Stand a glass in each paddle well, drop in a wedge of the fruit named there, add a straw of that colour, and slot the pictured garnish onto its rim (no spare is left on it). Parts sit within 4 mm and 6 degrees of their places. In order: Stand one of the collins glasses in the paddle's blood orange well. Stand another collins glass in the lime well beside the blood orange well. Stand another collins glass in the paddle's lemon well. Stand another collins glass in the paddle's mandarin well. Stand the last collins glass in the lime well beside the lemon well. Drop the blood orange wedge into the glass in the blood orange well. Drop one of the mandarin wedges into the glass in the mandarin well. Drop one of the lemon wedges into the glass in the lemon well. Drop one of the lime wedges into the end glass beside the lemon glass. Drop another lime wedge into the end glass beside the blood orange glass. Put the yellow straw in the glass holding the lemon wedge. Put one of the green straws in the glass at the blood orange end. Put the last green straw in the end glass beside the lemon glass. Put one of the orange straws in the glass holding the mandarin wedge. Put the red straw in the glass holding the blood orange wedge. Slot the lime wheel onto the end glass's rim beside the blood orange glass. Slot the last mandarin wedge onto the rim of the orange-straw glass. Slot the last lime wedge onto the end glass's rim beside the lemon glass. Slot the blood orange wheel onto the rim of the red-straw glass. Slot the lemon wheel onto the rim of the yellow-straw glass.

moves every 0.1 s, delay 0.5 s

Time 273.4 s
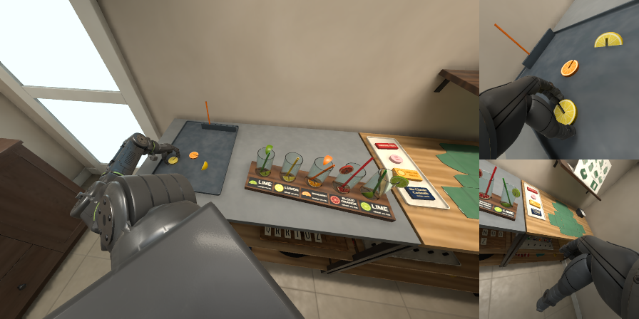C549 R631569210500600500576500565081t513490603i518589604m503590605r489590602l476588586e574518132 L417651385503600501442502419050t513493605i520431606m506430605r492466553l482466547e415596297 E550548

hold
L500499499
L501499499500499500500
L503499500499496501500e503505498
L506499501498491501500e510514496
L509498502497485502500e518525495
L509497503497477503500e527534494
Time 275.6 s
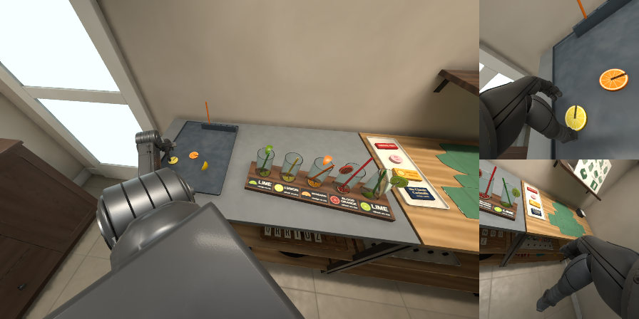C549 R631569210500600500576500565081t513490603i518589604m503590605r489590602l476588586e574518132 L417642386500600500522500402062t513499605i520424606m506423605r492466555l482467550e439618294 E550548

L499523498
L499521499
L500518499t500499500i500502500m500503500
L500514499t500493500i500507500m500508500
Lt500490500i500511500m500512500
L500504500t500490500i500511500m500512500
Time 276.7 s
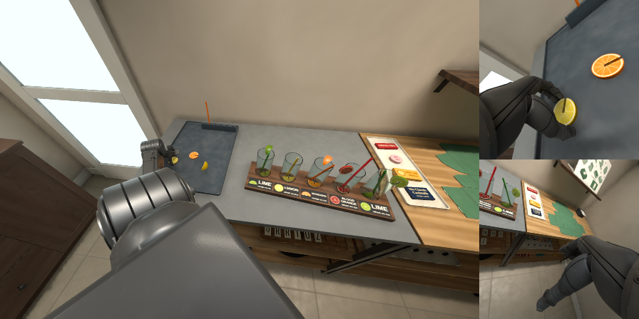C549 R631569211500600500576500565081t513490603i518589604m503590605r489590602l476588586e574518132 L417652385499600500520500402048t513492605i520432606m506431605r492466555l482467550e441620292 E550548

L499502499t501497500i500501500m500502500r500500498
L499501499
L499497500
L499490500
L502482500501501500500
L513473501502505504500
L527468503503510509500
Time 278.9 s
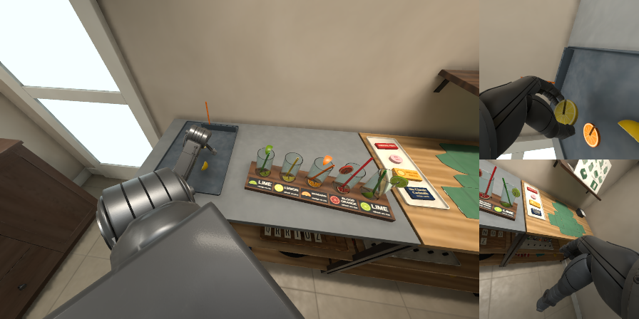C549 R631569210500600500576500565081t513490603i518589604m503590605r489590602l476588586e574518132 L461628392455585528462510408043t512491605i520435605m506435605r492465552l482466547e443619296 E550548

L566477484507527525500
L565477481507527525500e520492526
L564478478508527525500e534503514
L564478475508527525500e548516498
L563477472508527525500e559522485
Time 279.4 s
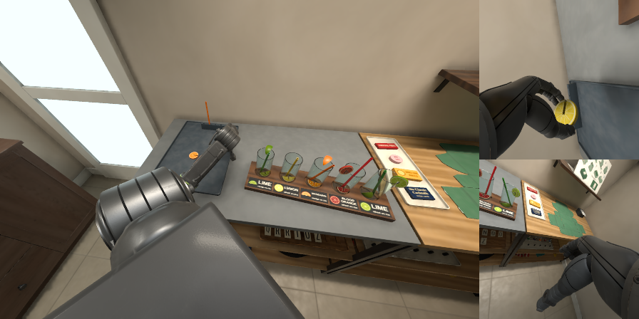C549 R631569210500600500576500565081t513490603i518589604m503590605r489590602l476588586e574518132 L488619391444563553431499428043t512491605i520435605m506435605r492465552l482466547e445616305 E550548

L563476469508527525500t501496500i500501500e565523476
L562475467508527525500e568520470
L560476465508526525500e568516465
L559477463508526525500e567511462
L558480462508526525500e562506462
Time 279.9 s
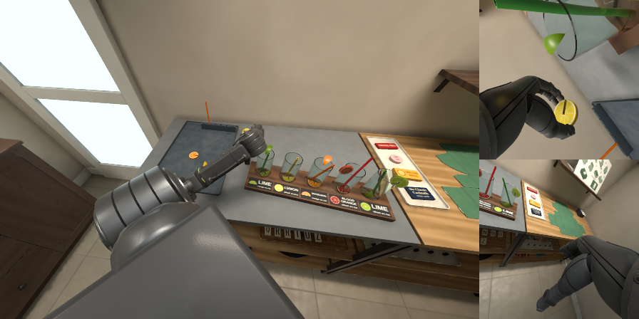C549 R631569210500600500576500565081t513490603i518589604m503590605r489590602l476588586e574518132 L514610385450538578413478455043t512491605i520435605m506435605r492465552l482466547e455615313 E550548

L557485461507526525500e554501464
L555497462507525524500e537499474
L551509464507524522500e520499484
L541527471506520518500
L530541478504515513500
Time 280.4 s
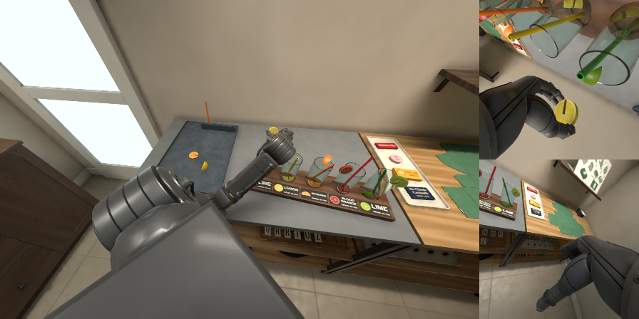C549 R631569210500600500576500565081t513490603i518589604m503590605r489590602l476588586e573518132 L539600373472516595415451483043t513491605i520435605m506435605r492465552l482466547e480623302 E550548

L517546486502510508500
L508542492
L502529497500503502500
L500516499
hold
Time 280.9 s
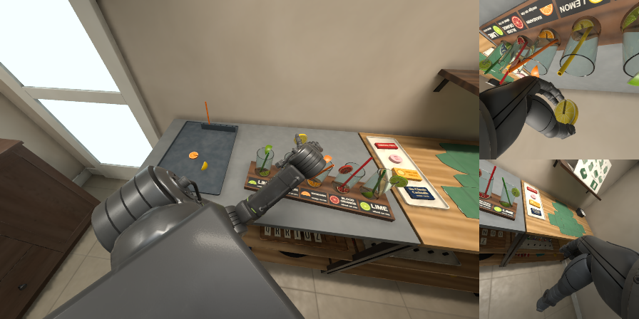C548 R631569210500600500576500565081t513490603i518589604m503590605r489590602l476588586e573518132 L561599360501503600432427502043t513491605i520435605m506435605r492465552l482466547e494624293 E550548

L499502500500500500500
hold
hold
L498501501500500501500
L497502503501500501500
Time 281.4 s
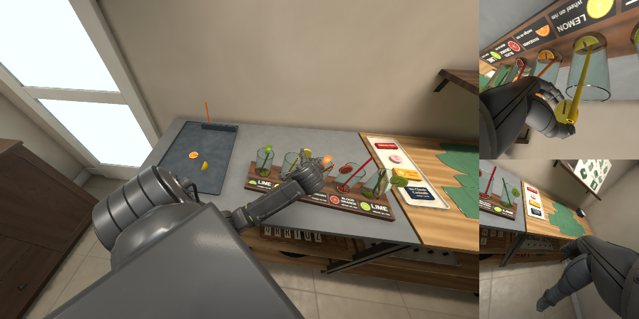C549 R631569210500600500576500565081t513490603i518589604m503590605r489590602l476588586e573518132 L567613356509501600438422507043t513491605i520435605m506435605r492465552l482466547e489626290 E550548

L497504503
L498505502
hold
hold
hold
hold
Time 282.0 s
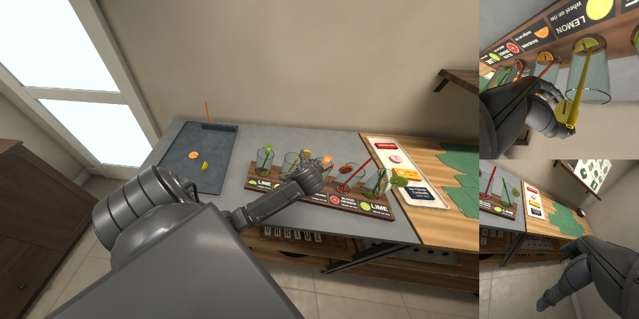C549 R631569210500600500576500565081t513490603i518589604m503590605r489590602l476588586e573518132 L567614356509501600439421507043t513491605i520435605m506435605r492465552l482466547e489626290 E550548

hold
hold
L497499500
hold
L497500501
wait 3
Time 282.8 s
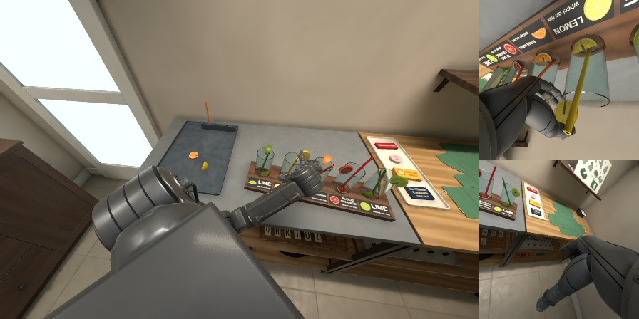C549 R631569210500600500576500565081t513490603i518589604m503590605r489590602l476588586e573518132 L566616357509500600439421506043t513491605i520435605m506435605r492465552l482466547e488626290 E550548

L498505500t499497500
L498510500
L498514500
L498514500e494501502
L498511500e493500506
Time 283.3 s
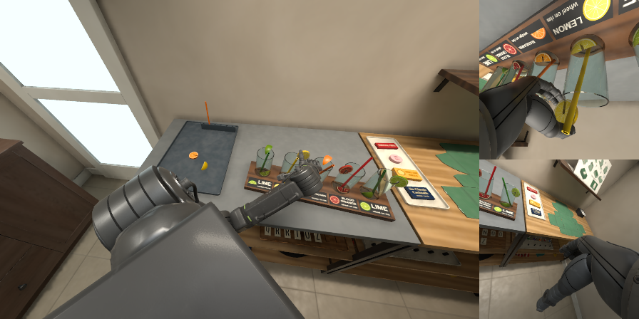C549 R631569210500600500576500565081t513490603i518589604m503590605r489590602l476588586e573518132 L566616357509500600439421506043t513491605i520435605m506435605r492465552l482466547e488626290 E550548

L498508500e494499509
L498505500e496499508
L499503500e498499505
hold
Lt500498500m500501500
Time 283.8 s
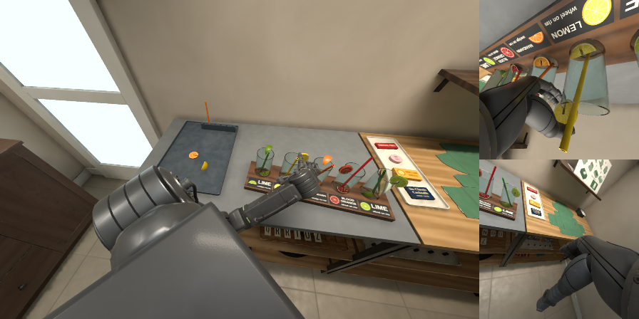C549 R631569210500600500576500565081t513490603i518589604m503590605r489590602l476588586e573518132 L566620357509500600439421506043t512491605i520435605m505435605r492465552l482466547e486626290 E550548

L498500500t500499500i500501500
Lt500501500i500499500m500499500
Lt500502500i500498500
Lt500502500i500497500m500498500
Lt500503500i500497500m500497500
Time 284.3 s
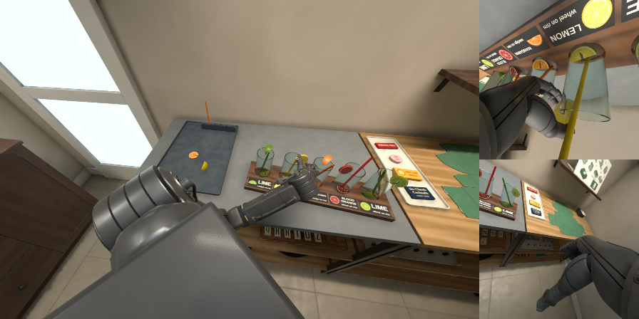C549 R631569210500600500576500565081t513490603i518589604m503590605r489590602l476588586e573518132 L566622357509500600439421506043t512491605i520435605m505435605r492465552l482466547e484626292 E550548

Lt500506500i500493500m500493500r500500501
Lt500504500i500493500m500492500l500500501
Lt501502500m500494500r500500502l500501502
hold
Ll501501502
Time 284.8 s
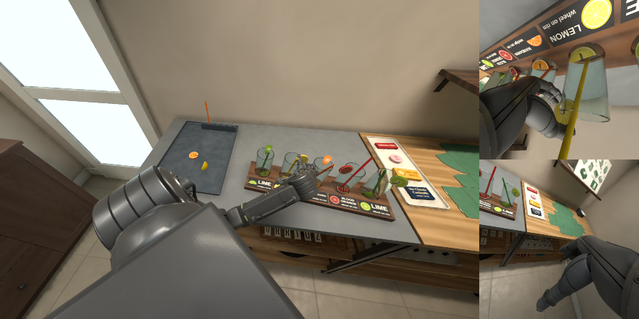C549 R631569210500600500576500565081t513490603i518589604m503590605r489590602l476588586e573518132 L566622357509500600439421506047t512493605i520433605m505433605r492465552l482466547e484626292 E550548

L499499498r500500501
L498498494
L497495485r500501501
L496490475
L495478465
L493467459
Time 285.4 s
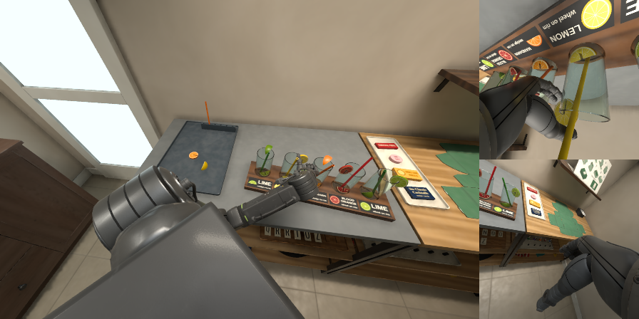C549 R631569210500600500576500565081t513490603i518589604m503590605r489590602l476588586e573518132 L566622357509500600439421506058t513497605i520426605m505425605r492465554l482467549e484626292 E550548

L493465461
L494468468e513501478
L496478479e512500480
hold
hold
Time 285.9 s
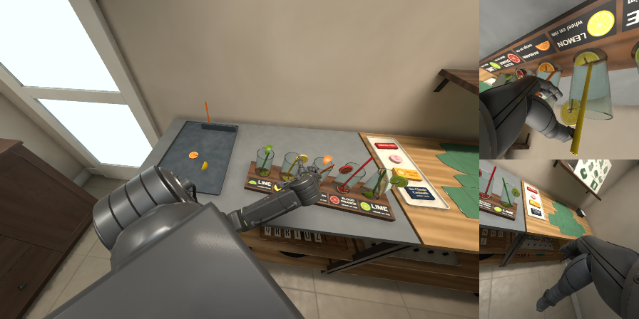C549 R631569210500600500576500565081t513490603i518589604m503590605r489590602l476588586e573518132 L565619350509500600439421506058t513497605i520426605m505425605r492466555l482468550e484627289 E550548

hold
hold
B499499500
B494494500
B483485500
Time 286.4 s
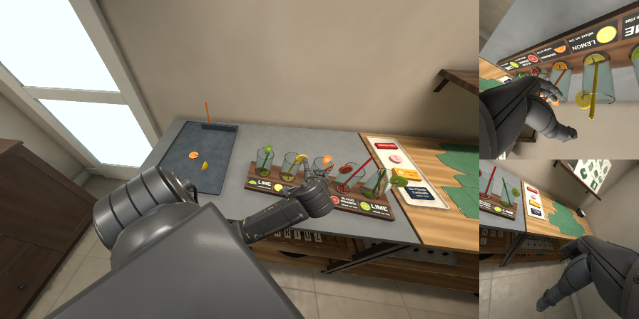C548 R631569211500600500576500565081t513490603i518589604m503590605r489590602l476588586e573518132 L564609339510501600439421506058t513497605i520426605m505425605r492466555l482468550e488627282 E550548

B472475500
B463467500
B459462500
B459462500
B463467500
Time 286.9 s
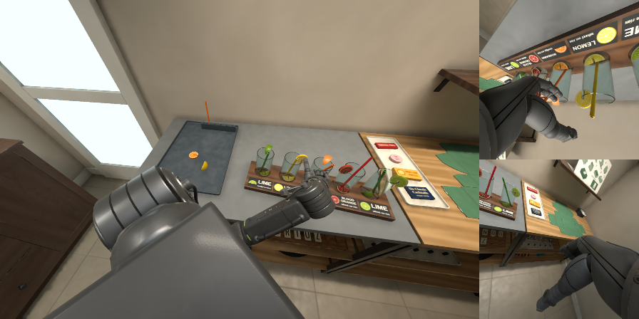C549 R631569210500600500576501565081t513490603i518589604m503590605r489590602l476588586e573518131 L564609338509501600439421506058t513497605i520426605m505425605r492466555l482468550e488627280 E550548

B472475500
B483485500
hold
hold
hold
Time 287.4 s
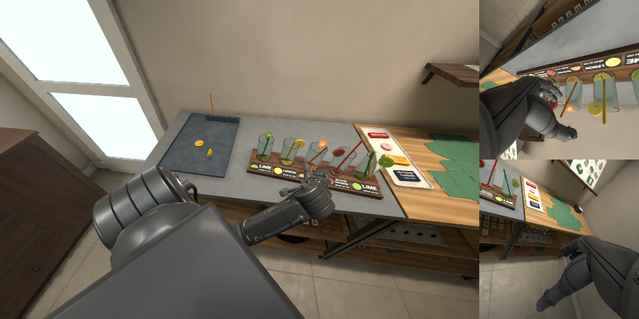C548 R630569210500600500576500565081t513490603i518589604m503590605r489590602l476588586e573518129 L564608338509500600439421506058t513497605i520426605m505425605r492466555l482468550e488627279 E550548

hold
hold
hold
hold
hold
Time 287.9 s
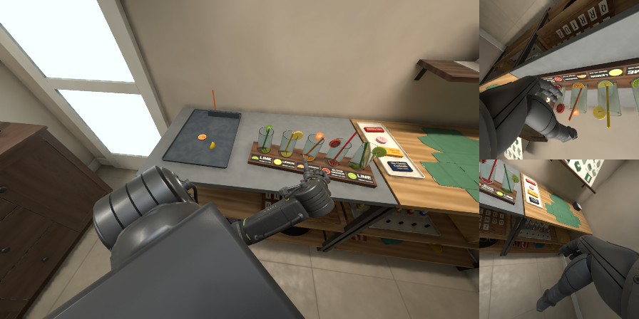C548 R630569211500600500576500565081t513490603i518589604m503590605r489590602l476588586e574518133 L564608339509500600439421506058t513497605i520426605m505425605r492466555l482468550e488627283 E550548

hold
hold
hold
hold
hold
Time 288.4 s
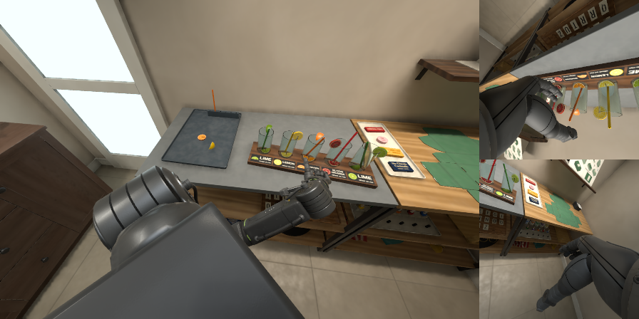C548 R631569211500600500576500565081t513490603i518589604m503590605r489590602l476588586e573518133 L564608339509500600439421506058t513497605i520426605m505425605r492466555l482468550e488627282 E550548

hold
hold
hold
hold
hold
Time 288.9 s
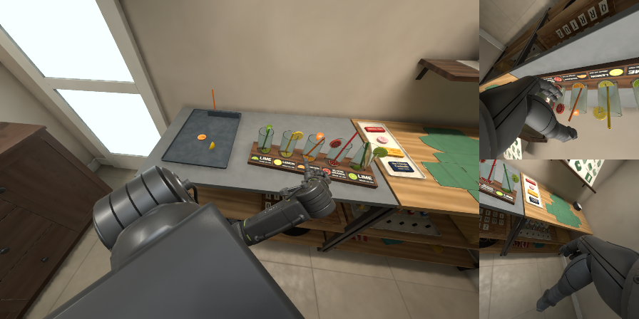C549 R631569210500600500576500565081t513490603i518589604m503590605r489590602l476588586e573518132 L564608339509500600439421506058t513497605i520426605m505425605r492466555l482468550e488627281 E550548

hold
hold
hold
hold
hold
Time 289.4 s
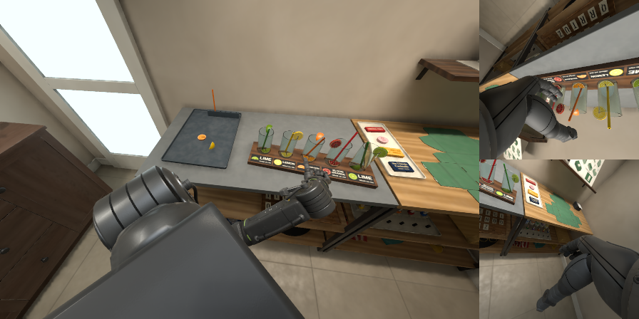C549 R631569211500600500576500565081t513490603i518589604m503590605r489590602l476588586e573518132 L564608339509500600439421506058t513497605i520426605m505425605r492466555l482468550e488627281 E550548

hold
hold
hold
hold
hold
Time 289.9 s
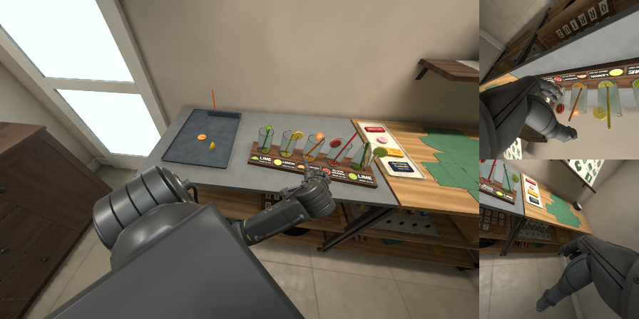C549 R631569211500600500576500565081t513490603i518589604m503590605r489590602l476588586e573518132 L564608339509500600439421506058t513497605i520426605m505425605r492466555l482468550e488627281 E550548

done
